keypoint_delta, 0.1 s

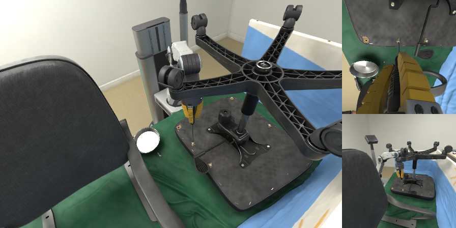R 43 550 472, 2 99 -13, 76 -10 -64, 16. Camera 1549, -6 74 67, 100 9 0

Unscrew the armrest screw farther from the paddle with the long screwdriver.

R500503500504498481496502517
